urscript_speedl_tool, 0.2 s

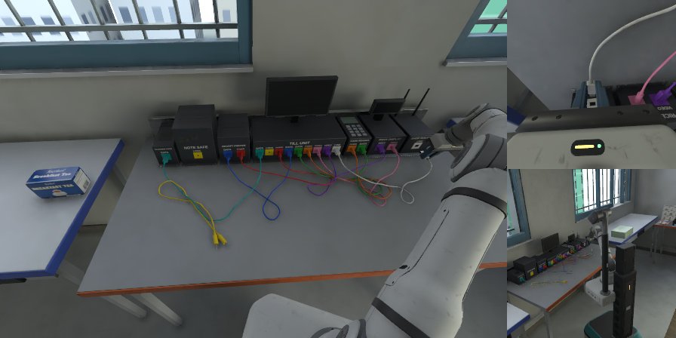R 661 555 611, -2 94 34, -100 0 -6, 15. Base. Head 17 46. Camera 603, 0 72 70, 100 0 0

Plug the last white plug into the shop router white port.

speedl(in_tool([-0.011, -0.003, 0.003, 0.00, -0.02, 0.00]), a=5)
rq_move(255)
set_base([0.000, 0.000, 0.00])
set_head([0.00, 0.00])
